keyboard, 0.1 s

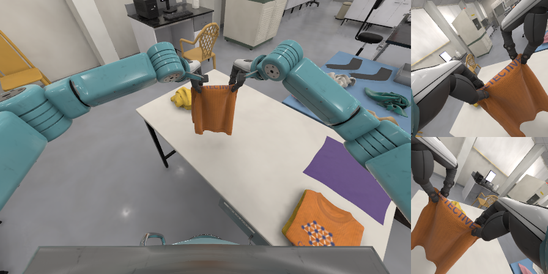R 101 330 499, -22 95 21, -20 -25 95, 2, tips 14 35 125, 22 51 126, 6 54 125. L -23 331 493, 21 95 22, -14 25 -96, 2, tips 18 -35 125, 21 -52 126, 5 -51 124. Base. Head 0 52. Camera 1447, 0 79 62, 100 0 0

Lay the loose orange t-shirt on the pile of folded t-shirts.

R> e1 x2 L> a1 w2 x2
